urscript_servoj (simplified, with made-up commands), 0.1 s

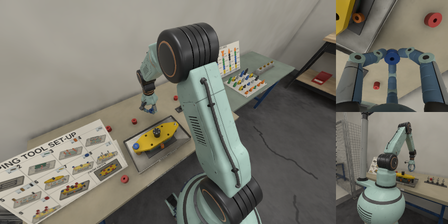R joints 4 29 98 1 46 -10, 506 -33 114, 1 0 -100, 100 9 1, 25, tips 0 -20 146, 18 11 146, -18 11 146. Torso joints 287. Base. Camera 35 166 694, 53 -37 -77, -57 -82 0
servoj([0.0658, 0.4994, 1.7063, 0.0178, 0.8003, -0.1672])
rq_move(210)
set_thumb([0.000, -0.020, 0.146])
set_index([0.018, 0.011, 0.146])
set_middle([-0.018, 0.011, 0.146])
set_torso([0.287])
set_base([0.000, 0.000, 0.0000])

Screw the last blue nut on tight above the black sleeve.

servoj([0.0983, 0.4057, 1.8046, 0.0153, 0.8008, -0.3548])
rq_move(236)
set_thumb([0.000, -0.006, 0.140])
set_index([0.003, 0.001, 0.138])
set_middle([-0.002, -0.001, 0.137])
